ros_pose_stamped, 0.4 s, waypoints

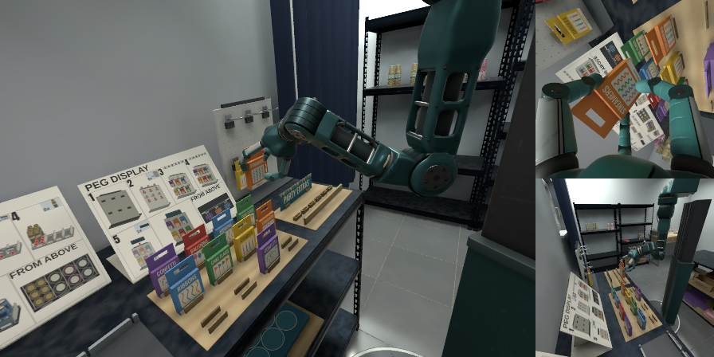R 369 267 242, 59 35 -73, -76 56 -34, 63, tips 0 -45 152, 24 14 149, -41 24 152. Base. Camera -236 462 462, 88 -31 -37, -37 -92 -11
pose: {position: {x: 0.3690, y: 0.2670, z: 0.2416}, orientation: {x: -0.470, y: 0.803, z: 0.001, w: 0.367}}
gripper: {position: 0.0633}
thumb: {thumb_x: 0.0000, thumb_y: -0.0451, thumb_z: 0.1524}
index: {index_x: 0.0238, index_y: 0.0137, index_z: 0.1489}
middle: {middle_x: -0.0409, middle_y: 0.0236, middle_z: 0.1524}
base: {forward: 0.0000, left: 0.0000, turn_left: 0.000}

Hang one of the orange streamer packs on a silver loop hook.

pose: {position: {x: 0.4933, y: 0.1846, z: 0.2706}, orientation: {x: -0.468, y: 0.803, z: -0.001, w: 0.370}}
gripper: {position: 0.0486}
thumb: {thumb_x: 0.0000, thumb_y: -0.0323, thumb_z: 0.1503}
index: {index_x: 0.0234, index_y: 0.0137, index_z: 0.1488}
middle: {middle_x: -0.0243, middle_y: 0.0138, middle_z: 0.1492}
